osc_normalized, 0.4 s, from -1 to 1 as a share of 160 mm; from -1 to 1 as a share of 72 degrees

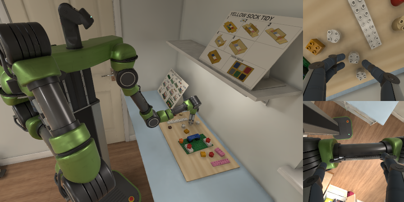R 248 -232 1394, 0 0 -100, 100 0 0, 126, tips 0 -75 146, 12 74 147, -12 74 147. L 299 718 836, 0 0 -100, -39 92 0, 39, tips 0 29 145, 12 -28 147, -12 -28 147. Base. Camera 726 -324 1699, -54 65 -54, 76 65 2

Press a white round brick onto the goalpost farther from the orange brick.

[0.002, 0.000, 0.000, 0.000, 0.000, 0.000, -1.00, 0.000, 0.000, 0.000, 0.000, 0.000, 0.000, 0.000, 0.000, 0.000, 0.003, 0.002, -0.067, 0.000, 0.000, 0.000, 0.30, 0.000, 0.022, -0.001, 0.000, -0.012, 0.000, 0.000, -0.009, 0.000, 0.000, 0.000, 0.000]
